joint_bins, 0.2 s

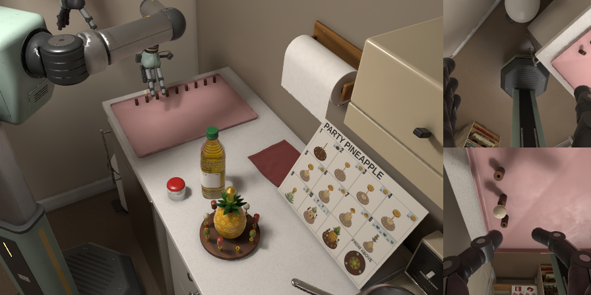R joints 87 29 -103 77 -74 12 -93, 569 -156 119, -13 15 -98, -62 -79 -4, 32, tips 0 -25 145, 23 102 129, 0 24 146, -23 103 129. L joints 123 19 -124 92 -67 30 -110, 570 125 309, 0 0 -100, 0 -100 0, 126, tips 0 76 145, 23 -74 147, 0 -74 147, -23 -74 147. Torso joints 916. Base. Camera -685 -962 1113, 68 26 -68, 36 -93 0

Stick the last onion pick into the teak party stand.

137 102 102 96 136 162 122 66 128 128 128 128 128 128 128 128 128 128 128 128 129 128 129 128 127 129 128 255 128 128 128 128 128 128 128 128 128 128 128 128 125 128 128 128
